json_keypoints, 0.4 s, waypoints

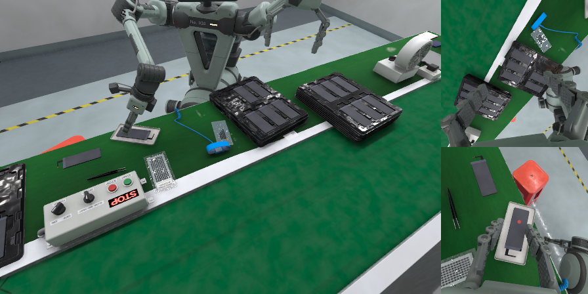R 687 -88 68, 9 -50 -86, -98 -18 0, 51. L 506 390 333, 0 0 -100, 0 -100 0, 116. Camera 1167 371 631, -63 -16 -76, -28 96 2
{"right": {"points": [676.5, -29.0, 171.4, 722.0, -82.2, 67.7, 652.1, -94.7, 67.6]}, "left": {"points": [506.3, 390.2, 452.9, 506.4, 322.2, 332.9, 506.3, 458.2, 332.9]}}

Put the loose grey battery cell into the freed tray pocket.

{"right": {"points": [767.3, -138.5, 179.3, 832.9, -170.5, 77.1, 771.2, -211.4, 77.2]}, "left": {"points": [506.4, 390.1, 452.8, 506.5, 322.1, 332.8, 506.4, 458.1, 332.8]}}
